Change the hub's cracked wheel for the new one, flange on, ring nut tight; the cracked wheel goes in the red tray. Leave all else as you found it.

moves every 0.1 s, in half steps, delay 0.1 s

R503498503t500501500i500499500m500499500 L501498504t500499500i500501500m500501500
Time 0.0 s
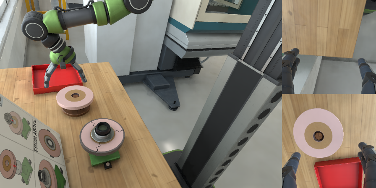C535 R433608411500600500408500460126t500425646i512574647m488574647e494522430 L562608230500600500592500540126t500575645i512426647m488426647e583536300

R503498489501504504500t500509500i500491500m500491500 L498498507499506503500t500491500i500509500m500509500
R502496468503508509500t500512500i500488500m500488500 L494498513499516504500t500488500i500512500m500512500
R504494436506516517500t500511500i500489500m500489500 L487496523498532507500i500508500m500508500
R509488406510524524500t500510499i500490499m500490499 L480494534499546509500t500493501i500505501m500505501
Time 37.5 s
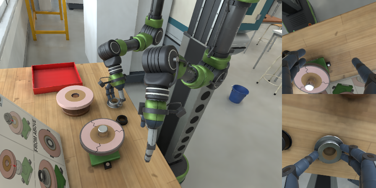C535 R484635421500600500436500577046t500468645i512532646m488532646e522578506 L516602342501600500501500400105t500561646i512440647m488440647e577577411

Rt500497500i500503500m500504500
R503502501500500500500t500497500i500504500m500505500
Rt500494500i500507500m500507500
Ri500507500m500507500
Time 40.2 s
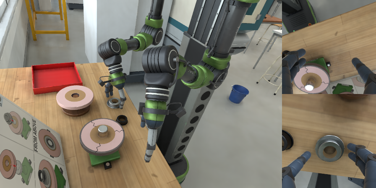C535 R484632421500600500437500578091t500446646i512552647m488556647e522578506 L516602342501600500501500400105t500561646i512440647m488440647e577577411

R476410432503524495500
R468418409503526495500m500499500
R463428394504528494500
R460438385505528496500
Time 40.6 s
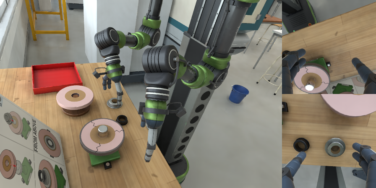C535 R481618412502600501447500585105t500438646i512560646m488561646e516578497 L516602342500600500501500400105t500561646i512440647m488440647e577577411

R458448379503528497500
R455456378503528497500 L494498508501502502500
R455462378501528496500 L483496518501506504500
R455468376501528496500 L466496532503510508500
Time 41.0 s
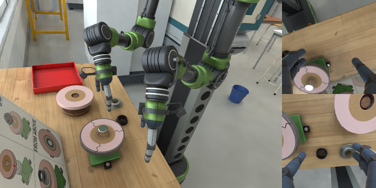C535 R474610393505600504461499592105t500438646i512560646m488561646e507574480 L515602342500600500501500400105t500561646i512440647m488440647e577577411

R455474376501528497500 L450498546504514511500
R455480378503528497500 L440502554506516513500
R458488385503526497500 L433508558507518515500
R464496402501522497500 L440516554506518513500
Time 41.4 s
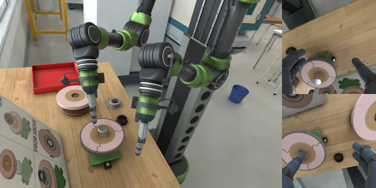C535 R468605372508600505475498597105t500438646i512560646m488561646e498566462 L508602347496600502495502400105t500561646i512440647m488440647e578577410

R471506425499518498500 L453524543506516511500
R482522453500514500500 L470536529503512509500
R492538475500514500500 L485552518
R497554492500514500500 L495562510
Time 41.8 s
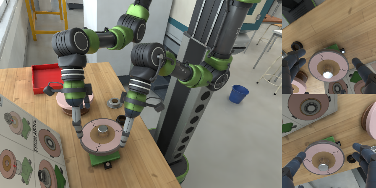C535 R463606358511599505486496599105t500438646i512560646m488561646e493557450 L500606354490599505485504401105t500561646i512440647m488440647e579577410

R500564500499514498500 L499566504
R501568504499512498500 L501564504
R501564504 L501560502
R505550503500506500500 L497548503
